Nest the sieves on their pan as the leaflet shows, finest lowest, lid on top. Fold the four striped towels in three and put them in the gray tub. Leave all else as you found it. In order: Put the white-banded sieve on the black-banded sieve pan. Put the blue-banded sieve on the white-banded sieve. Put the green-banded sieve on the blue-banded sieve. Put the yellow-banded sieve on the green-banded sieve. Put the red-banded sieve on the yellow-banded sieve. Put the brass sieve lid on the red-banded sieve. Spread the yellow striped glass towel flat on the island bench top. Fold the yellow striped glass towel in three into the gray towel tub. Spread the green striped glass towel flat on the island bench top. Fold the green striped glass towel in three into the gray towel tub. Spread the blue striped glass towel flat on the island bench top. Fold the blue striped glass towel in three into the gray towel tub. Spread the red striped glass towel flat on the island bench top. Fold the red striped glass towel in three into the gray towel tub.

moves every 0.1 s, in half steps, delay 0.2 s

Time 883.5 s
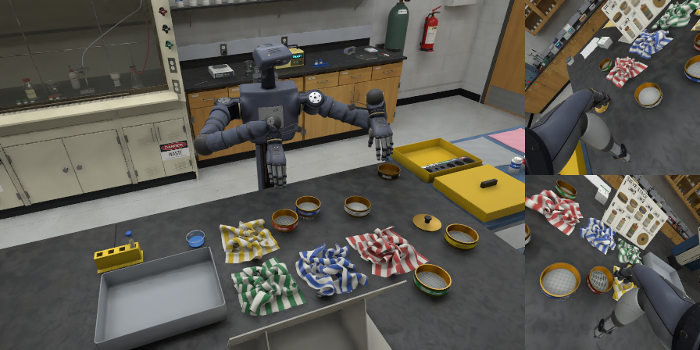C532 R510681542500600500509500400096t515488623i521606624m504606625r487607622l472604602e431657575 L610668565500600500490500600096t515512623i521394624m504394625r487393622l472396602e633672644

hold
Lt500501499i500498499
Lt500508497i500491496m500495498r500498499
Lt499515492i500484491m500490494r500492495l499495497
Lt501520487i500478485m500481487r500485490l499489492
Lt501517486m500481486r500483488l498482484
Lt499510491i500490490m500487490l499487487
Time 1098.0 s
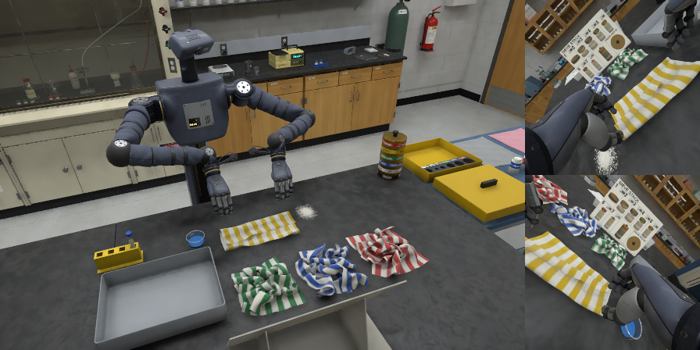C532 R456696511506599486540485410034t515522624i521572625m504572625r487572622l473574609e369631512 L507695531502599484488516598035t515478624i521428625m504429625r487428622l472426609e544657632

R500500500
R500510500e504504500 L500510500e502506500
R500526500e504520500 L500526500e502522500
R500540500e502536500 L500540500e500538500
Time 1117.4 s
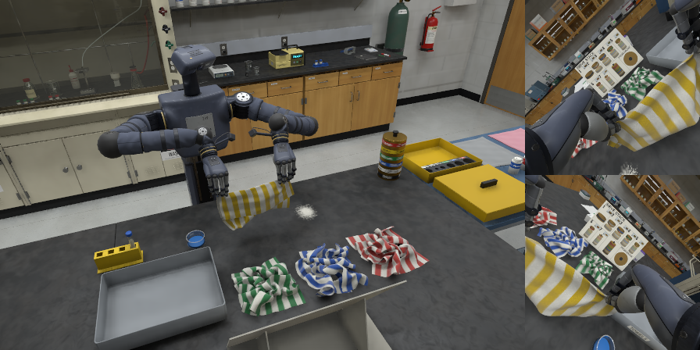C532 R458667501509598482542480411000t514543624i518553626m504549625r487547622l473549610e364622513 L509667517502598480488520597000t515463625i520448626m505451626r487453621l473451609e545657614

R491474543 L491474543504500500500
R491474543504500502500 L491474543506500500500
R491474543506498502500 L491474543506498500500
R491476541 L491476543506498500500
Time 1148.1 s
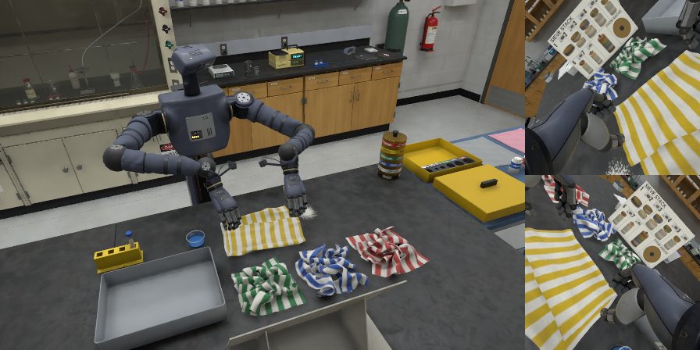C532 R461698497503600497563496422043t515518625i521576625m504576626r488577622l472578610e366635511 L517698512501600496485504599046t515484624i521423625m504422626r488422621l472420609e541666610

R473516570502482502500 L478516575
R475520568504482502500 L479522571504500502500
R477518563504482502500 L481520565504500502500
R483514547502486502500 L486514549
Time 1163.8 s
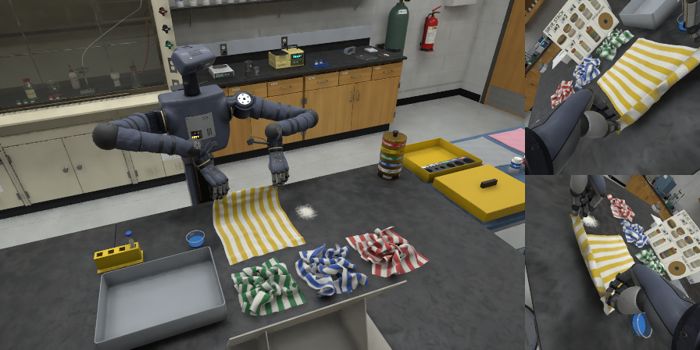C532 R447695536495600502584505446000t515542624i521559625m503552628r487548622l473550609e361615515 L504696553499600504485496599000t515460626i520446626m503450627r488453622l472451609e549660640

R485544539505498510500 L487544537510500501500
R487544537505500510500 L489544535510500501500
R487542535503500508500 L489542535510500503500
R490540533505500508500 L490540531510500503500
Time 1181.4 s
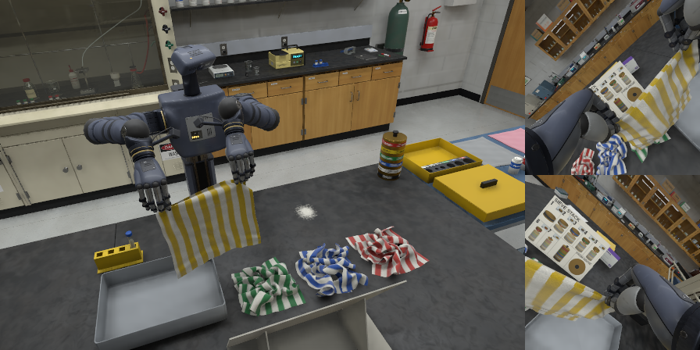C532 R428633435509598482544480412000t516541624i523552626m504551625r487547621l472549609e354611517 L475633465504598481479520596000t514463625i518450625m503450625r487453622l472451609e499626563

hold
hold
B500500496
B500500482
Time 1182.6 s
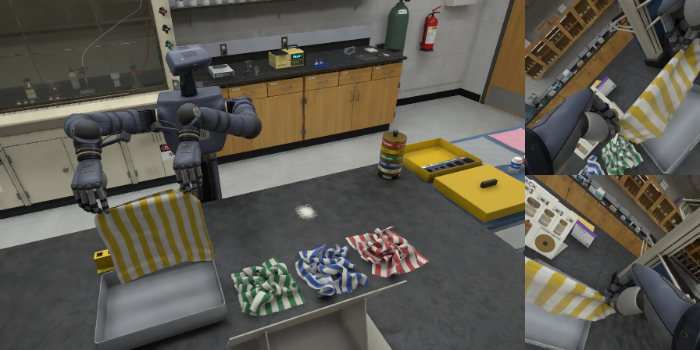C532 R382634436506598481523480405000t516541624i523552626m504551625r487547621l472549609e330611532 L435633455500598481500519598000t514463625i518449625m503450625r487453622l472451609e481626545

R508500499
L502500500
hold
hold
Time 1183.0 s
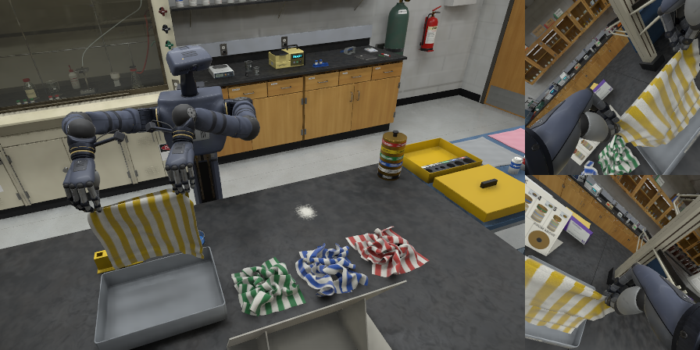C532 R379633437505598481521480404000t516541624i523552626m504551625r487547621l472549609e328611534 L433633454499598480503520598000t514463625i518449625m503450625r487453622l472451609e480626544

hold
hold
L502500500
hold
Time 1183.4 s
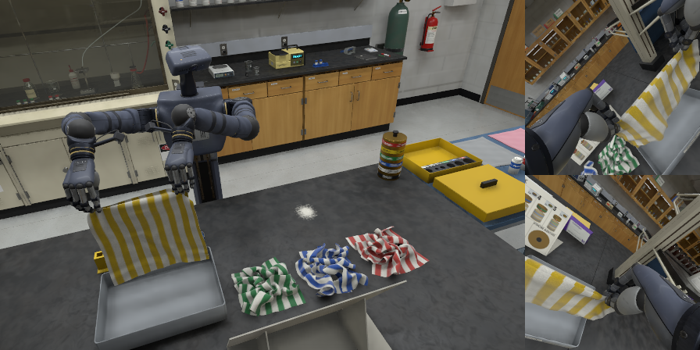C532 R379633437505598481521480404000t516541624i523552626m504551625r487547621l472549609e328611534 L432633455499598480503520598000t514463625i518449625m503450625r487453622l472451609e480626544

hold
hold
hold
hold
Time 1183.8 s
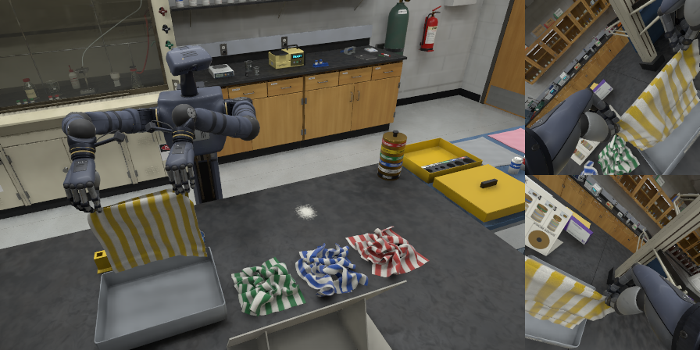C532 R379633437505598481521480404000t516541624i523552626m504551625r487547621l472549609e328611534 L433633454499598480502520598000t514463625i518449625m503450625r487453622l472451609e480626544

hold
hold
hold
hold
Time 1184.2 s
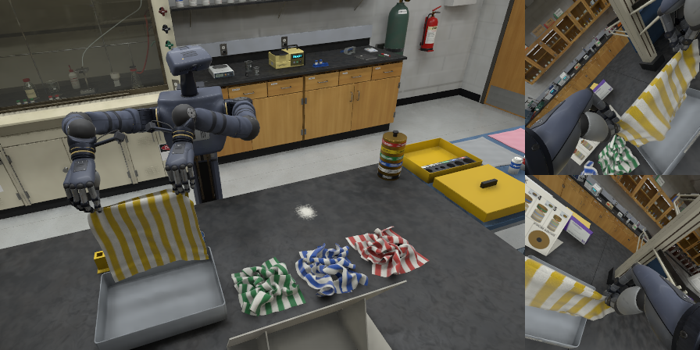C532 R379633437505598481521480404000t516541624i523552626m504551625r487547621l472549609e328611534 L433633454499598480502520598000t514463625i518449625m503450625r487453622l472451609e480626544

hold
hold
hold
hold
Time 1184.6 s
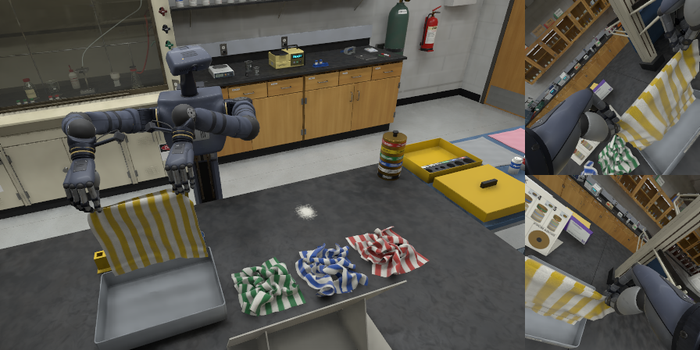C532 R379633437505598481521480404000t516541624i523552626m504551625r487547621l472549609e328611534 L433633455499598480503520598000t514463625i518449625m503450625r487453622l472451609e480626544

hold
hold
hold
hold
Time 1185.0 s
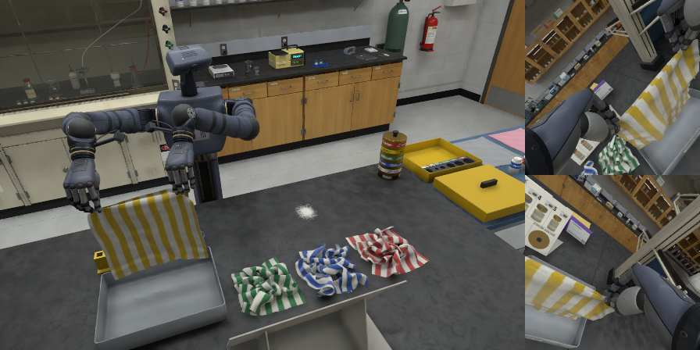C532 R379633437505598481521480404000t516541624i523552626m504551625r487547621l472549609e328611534 L433633454499598480503520598000t514463625i518449625m503450625r487453622l472451609e480626544

hold
hold
hold
hold
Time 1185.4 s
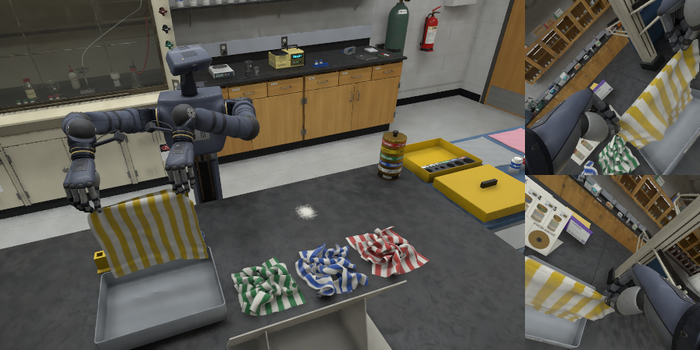C532 R379633437505598481521480404000t516541624i523552626m504551625r487547621l472549609e328611534 L433633454499598480502520598000t514463625i518449625m503450625r487453622l472451609e480626544

hold
hold
hold
hold
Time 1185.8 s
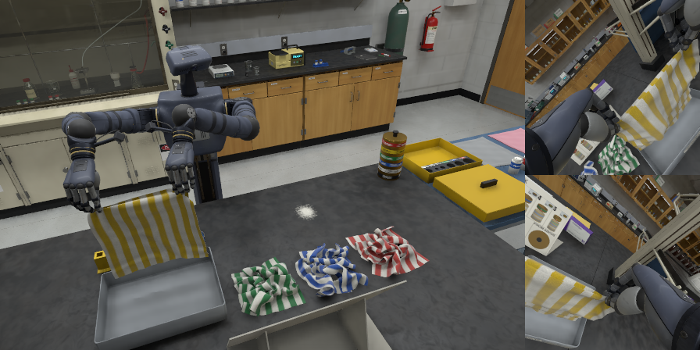C532 R379633437505598481521480404000t516541624i523552626m504551625r487547621l472549609e328611534 L433633454499598480502520598000t514463625i518449625m503450625r487453622l472451609e480626544

hold
hold
hold
hold
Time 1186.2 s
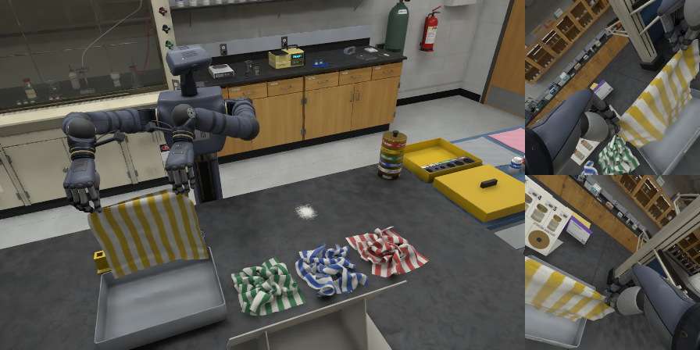C532 R379633437505598481521480404000t516541624i523552626m504551625r487547621l472549609e328611534 L433633454499598480502520598000t514463625i518449625m503450625r487453622l472451609e480626544

hold
hold
hold
hold
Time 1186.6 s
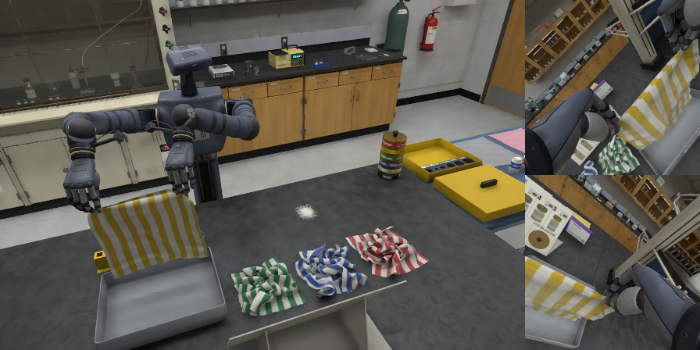C532 R379633437505598481521480404000t516541624i523552626m504551625r487547621l472549609e328611534 L433633454499598480503520598000t514463625i518449625m503450625r487453622l472451609e480626544

R498508502 L500506502
R496516504 L498516504
R493530508 L493530508
R489540509 L489542509
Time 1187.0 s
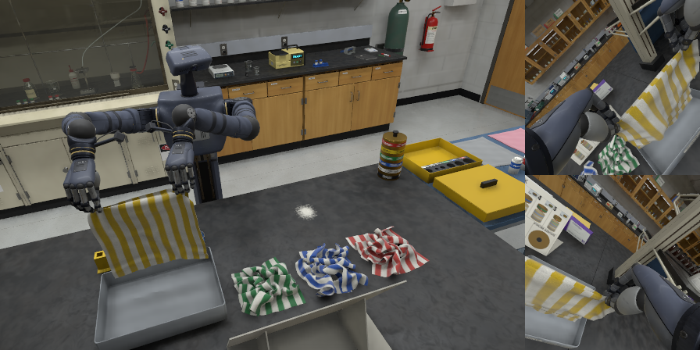C532 R379634437505598481521480404000t516541624i523552626m504551625r487547621l472549609e327611534 L433633455499598480503520598000t514463625i518449625m503450625r487453622l472451609e480627544

R489548511 L489550511
R489550511 L489552511500502500500
R489552511 L489552509
R491550507 L491550507498500500500
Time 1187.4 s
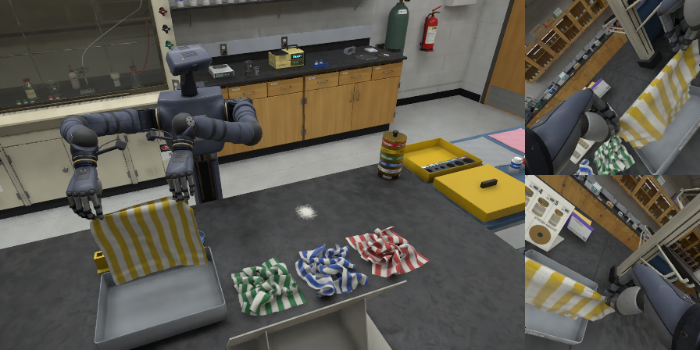C532 R377642439505598480521480404000t516541624i523552626m504551625r487547621l472549609e322615535 L431642456499598480502520598000t514463625i518449625m503450625r487453622l472451609e483633544

R496550498496500500500 L498550498496500500500
R503546486492500499500 L505548486494500502500
R510540473490500499500 L510540473490500501500
R515530461488500497500 L515530461488500499500
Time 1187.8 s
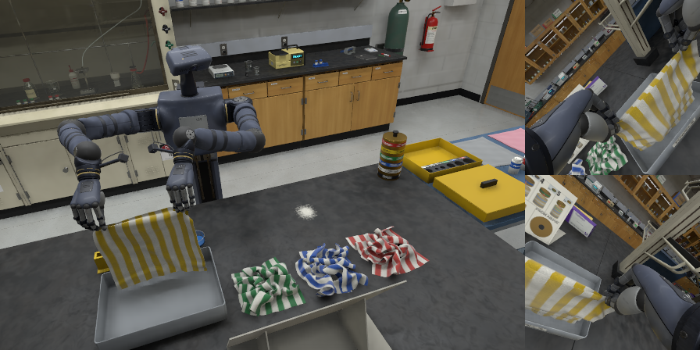C532 R375654440505598479521479405000t516541624i523552626m504551625r487547621l472549609e318619536 L429654457499598479503521598000t514463625i518449625m503450625r487453622l472451609e485641544

R515522455486500497500 L517522455486500499500e502508502
R515520455486500497500 L515520455486500501500
R515520457486500497500 L517520457486500501500
R515522457486500497500 L517522457486500501500
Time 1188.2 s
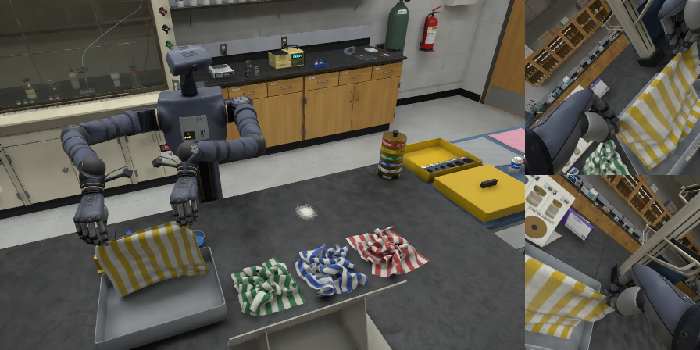C532 R378661432506596471521470407000t516541624i523552626m504551625r487547621l472549609e322624533 L432661449499595470503530595000t514463625i518449625m503450625r487453622l472451609e485645544

R513528461486500497500 L515528461486500501500
R513536465486500497500 L513536465486500501500
R510540467486500497500 L510540469486500501500
R510542469486500497500 L510542471486500501500
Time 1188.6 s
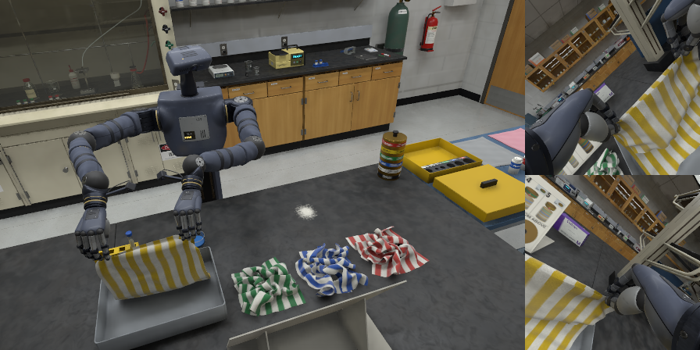C532 R382666422508592462520461410000t515541624i523552626m504551625r487547621l472549609e328629529 L435666439499592461503539592000t514463625i518449625m503450625r487453622l472451609e484649544

R510542471486500497500 L510542471486500499500
R510542471486500497500 L512542469486500499500
R510542471486500497500 L510542471486500501500
R508542471486500497500 L510542471486500501500
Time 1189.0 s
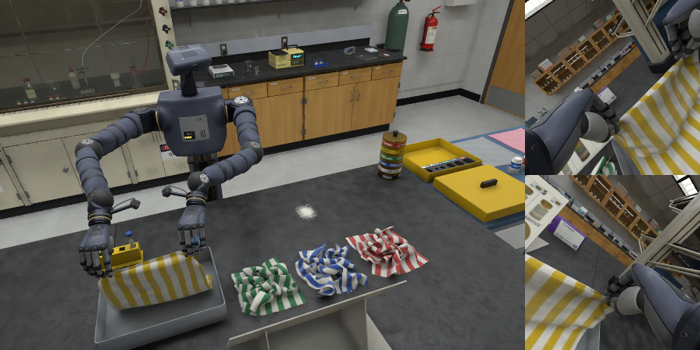C532 R384675414510588453519452415000t515541624i523552626m504551625r487547621l472549609e334637527 L437675432499588452503548588000t514463625i518449625m503450625r487453622l472451609e482654545

R510540471488500497500 L512542471488500501500
R510538475488502497500 L510538475488500501500e470504496
R507528480490502497500 L507528482e474498498
R503518488 L505516488494500500500e480498499
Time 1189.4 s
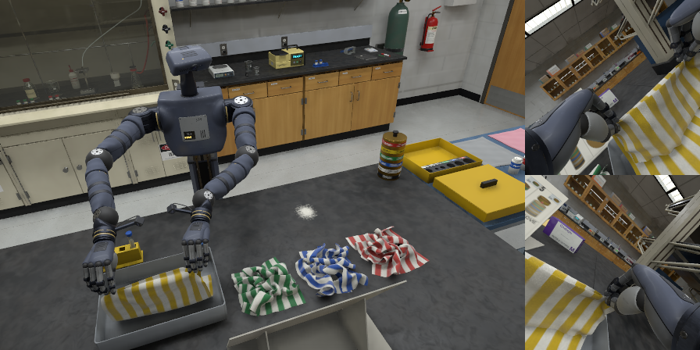C532 R386685407512583445518444420000t515541624i523552626m504551625r487547621l472549609e342646525 L440685425498583444503557582000t514463625i518449625m503450625r487453622l472451609e476659545

R500506494498500500500
L500500500
hold
hold
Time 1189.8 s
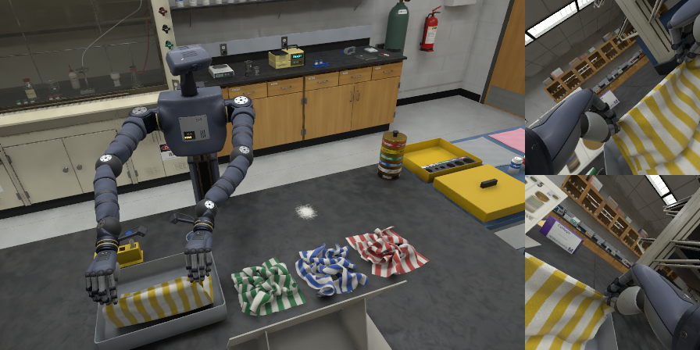C532 R387689404513580441517440422000t515541624i523552626m504551625r487547621l472549609e348651525 L441689422498580440503560580000t514463625i518449625m503450625r487453622l472451609e472658545

hold
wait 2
R500498506502500500500 L500498506502498500500
R497498512506500502500 L497498512506498500500
R492498521512500503500 L492498521514500499500e524484498
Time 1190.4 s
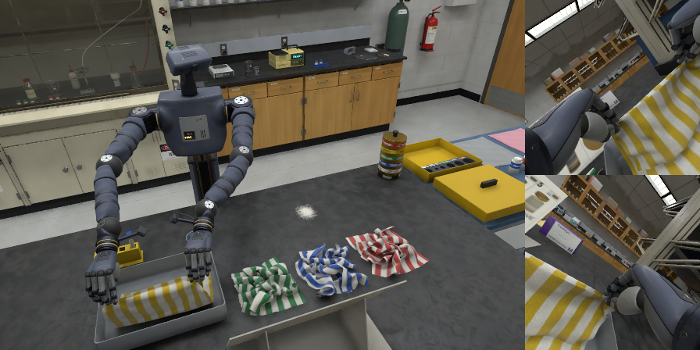C532 R387689404513580441517440422000t515541624i523552626m504551625r487547621l472549609e348651525 L441689422498580440503560580000t514463625i518449625m503450625r487453622l472451609e472658545

R488500529518500503500 L488500529520500499500e526478498
R485502535522500506500 L488502533522500500500e522484498
R487506537524500506500e474456502 L485506535524500500500e516488501
R487512535524500506500 L487510535524500500500
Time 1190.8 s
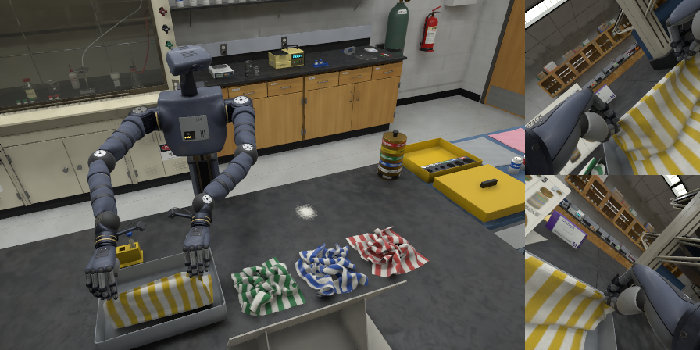C532 R385689410511586450518449416000t515541624i523552626m504551625r487547621l472549609e343646525 L439690427498586449502551586000t514463625i518449625m503450625r487453622l472451609e476656545

R488518533524500506500 L487518535524500500500
R490522533524500506500 L490522533524500500500
R490522533522500506500m501494498 L490522531524500500500
R490524531522500504500 L490524529522500500500
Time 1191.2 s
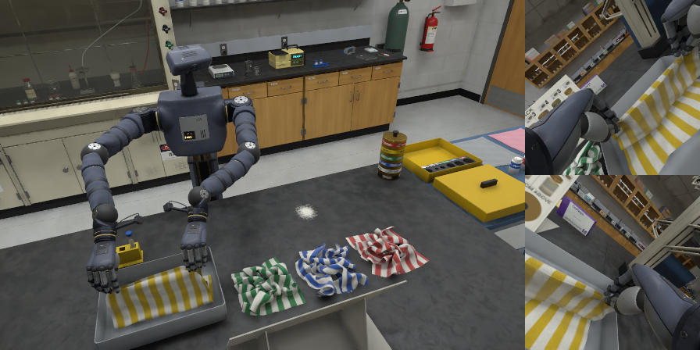C532 R382693418507594466520465408000t515541624i523552626m504551625r487547621l472549609e338639526 L436693436499594465502535594000t514463625i518449625m503450625r487453622l472451609e479654545

R490526527522500504500 L488526527522500500500
R492528525522500506500 L490530525522500498500
R492528521520500505500t502522491 L492528521520500499500e484492497
R495522516516500503500 L495522516514500499500e490488497
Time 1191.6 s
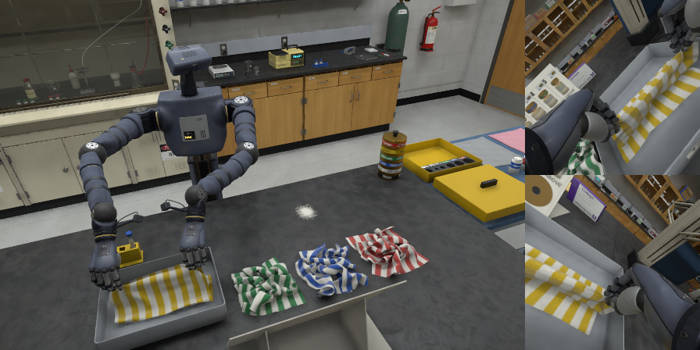C532 R380699425504598482521481404000t515542624i523552626m504551625r487547621l472549609e336639526 L433699442499598482502518598000t514463625i518449625m503450625r487453622l472451609e477655544

R497514510510500501500i496486494m500493497 L497512510510500499500e490488497
R498506506 L498504506
hold
R498498500500500502500i500484494
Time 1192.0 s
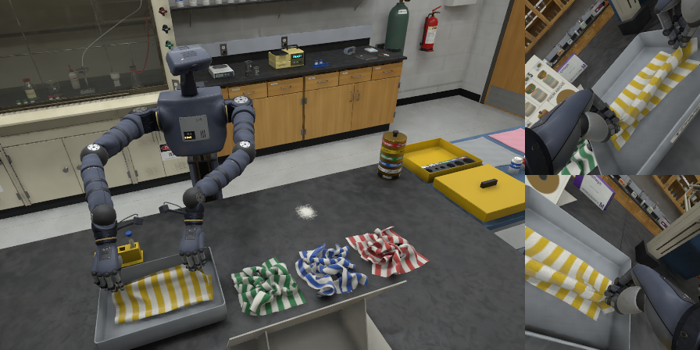C532 R379703428502600492521492403000t514542624i521553626m504551626r487547621l472549609e337640526 L432703446500600492502508600000t514463625i518449625m503450625r487453622l472451609e475653544

hold
hold
hold
Rt502522491m501492496
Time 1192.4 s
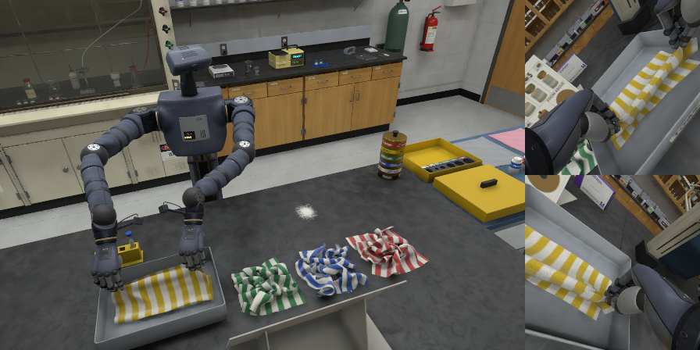C532 R379703429501600492521492403000t515542624i522552626m504551626r487547621l472549609e337640526 L432703446500600492502508600000t514463625i518449625m503450625r487453622l472451609e474653544

Ri497485494
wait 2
R500502504502500500500 L502504502
R501506508504500500500 L504508504
R503512514506502500500 L507516509502502500500
R503516518510502503500 L509522511504502500500
R503518520510502503500 L509522513e516508503
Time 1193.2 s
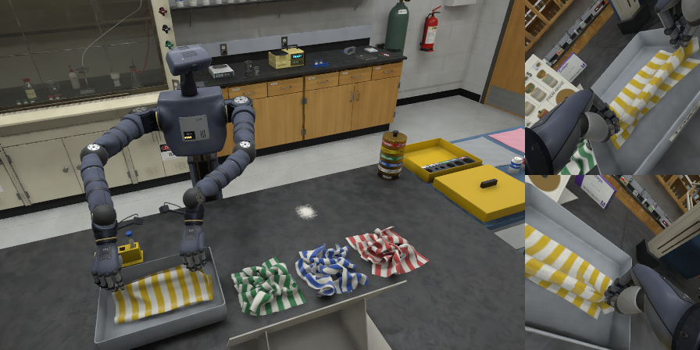C532 R379704429501600493521493403000t515542624i522552626m504551626r487547621l472549609e337640526 L432704446500600492502508600000t514463625i518449625m503450625r487453622l472451609e475653544

R503518520510504503500 L509522513502500500500e516504501
R501512514508502503500 L507518511502500500500
R501506508506500502500 L506510506502500500500
R500504504 L504504502
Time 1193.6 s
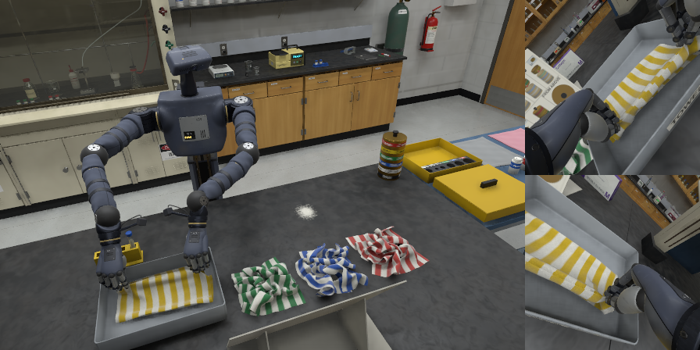C532 R380708434500600500519500402000t515542624i522552626m504551626r487547621l472549609e337641526 L434709449500600494503506600000t514463625i518449625m503450625r487453622l472451609e478655545

hold
hold
hold
Rt502519492i497487495m500494497r500502500l500502500 Lt503480492i501512495m501503498r500498500l500499500
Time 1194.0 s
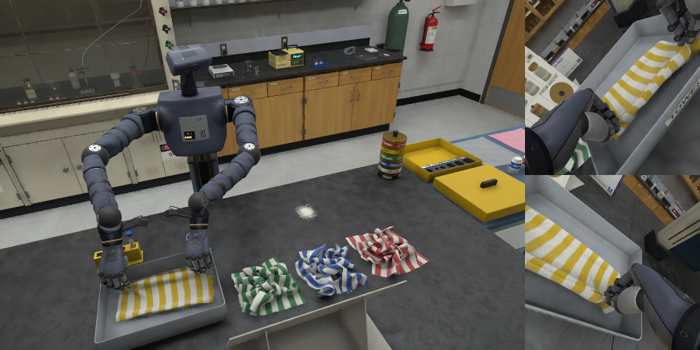C532 R380709435499600503519503402000t515542624i522552626m504551626r487547621l472549609e338641526 L435710450499600495503505600000t514463625i518449625m503450625r487453622l472451609e479656545

Rt501505496i499500499m500503498r500509501l498508501 Lt502492497i502501499m501495500r500492500l499492501
Rt500490500i499511500m500513500r499516501l499516501 Lt501506499i502487500m501486500r500482500l499485501
Rt501484501i500513500m500516500r500520501l500516500 Lt501511500i502484500m501486500r499479502l500483500
Rt500482501i500516499m500513500r500512500 Lt500515500i501484499m500488500r500487500
Rt500490500i500507499r501506499l501507499 Lt500508501i501492500l501493499
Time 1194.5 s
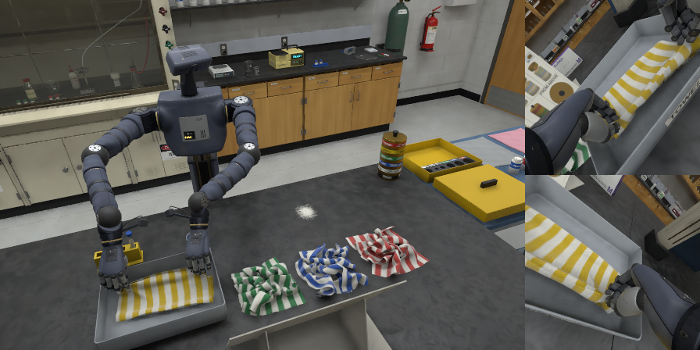C532 R380709435499600503519503402004t515539623i521558626m504559625r487558622l471560610e338641526 L435710450500600495503505600006t515463623i520443625m504441625r487441622l471440610e479656545

Rt500497500m500501500l501504500 Li500498500
hold
hold
hold
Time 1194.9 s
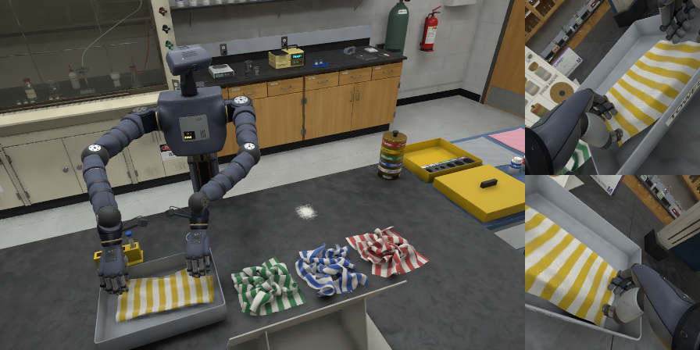C532 R380709435499600503519503402027t515526624i521568625m504567625r488568621l472570609e338641526 L435710450500600495503505600027t515474625i521432625m504432625r487433622l472430609e479656545

hold
hold
hold
L498500500
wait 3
R500490502 L500490502
R502478502498502500500 L500480502
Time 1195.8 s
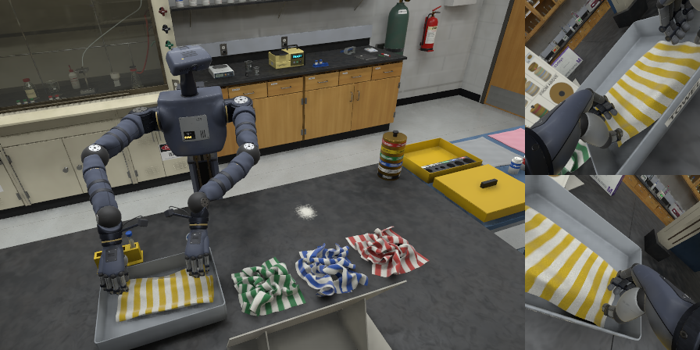C532 R380709435499600503519503402026t515526625i521568625m504567625r488568621l472570609e338641526 L435710450500600495503505600027t515474625i521432625m504432625r487433622l472430609e479656545

R500462500496502498500 L500462502
R500450502494500498500 L500448506498500500500
R498440506492500497500 L499438510496500500500
R499440512492500497500 L495438514496500500500
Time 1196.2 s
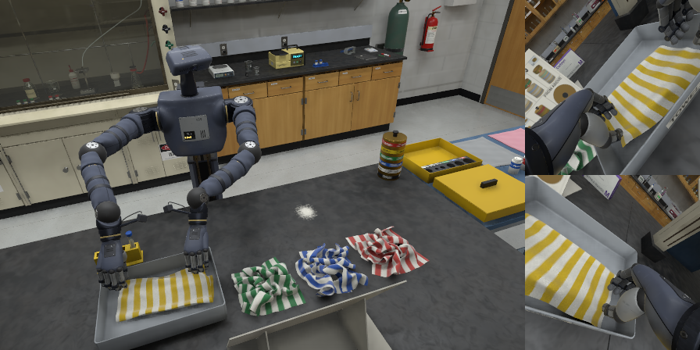C532 R380703435500600501518501402026t515526625i521568625m504567625r488568621l472570609e336638526 L435704450500600495503505600027t515474625i521432625m504432625r487433622l472430609e480654544

R497440514492500497500 L495438516496500500500
R495442516492500497500 L493438518496500500500
R495446516490500499500 L495440518496500500500e520470501
R497450514492500499500 L495446518496500502500e520468501
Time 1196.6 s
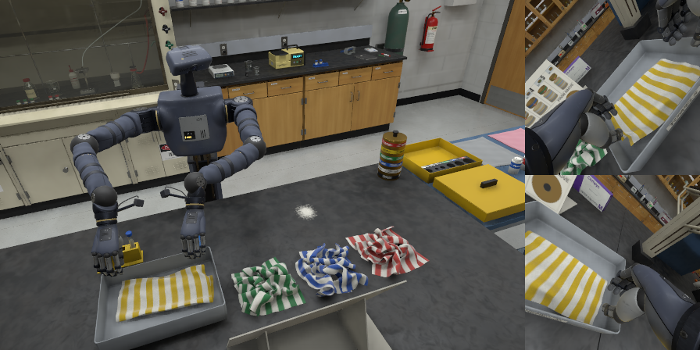C532 R380690437501600494518494402026t515526625i521568625m504567625r488568621l472570609e330631529 L434691453500600491503509600027t515474625i521432625m504432625r487433622l472430609e485648545

R497462510494500498500 L497460512e512478501
R498476506 L499476508
R498488502498500500500
L500498500
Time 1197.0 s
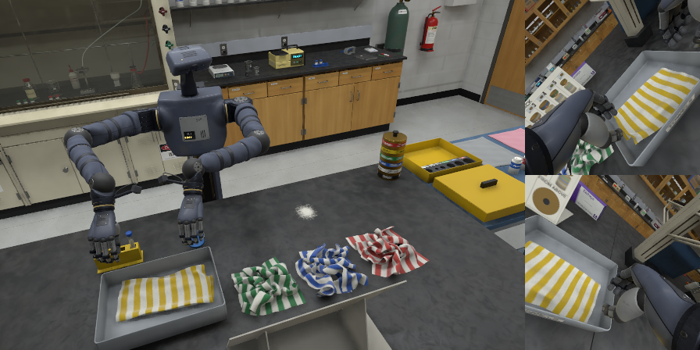C532 R379680440502599489518488402026t515526625i521568625m504567625r488568621l472570609e324626532 L433680456499599488503512599027t515474625i521432625m504432625r487433622l472430609e489643545

hold
hold
Lt500516500i501504500m500504501r500504501l499505500
Lt501520501
Lt501520500i500504500m500504501r500505501l499505500
